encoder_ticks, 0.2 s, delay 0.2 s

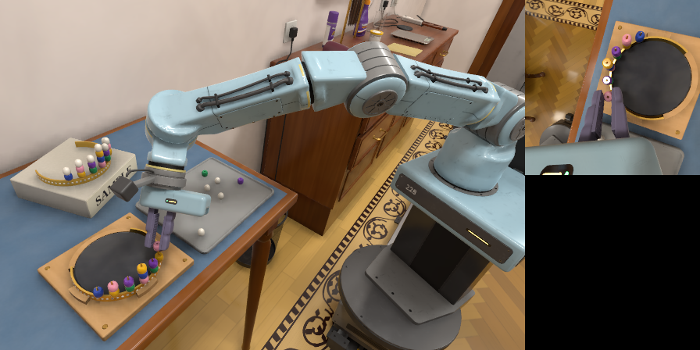R joints 10 71 -22 42 -97 -76 -67, 816 -119 856, 40 44 -80, 73 -68 -1, 12. Torso joints 477. Camera 905 257 1289, -49 -62 -61, -83 55 10
2159,2854,1795,2528,948,1187,1282,12,477

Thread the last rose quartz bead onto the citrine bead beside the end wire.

2159,2866,1795,2531,952,1200,1266,8,477
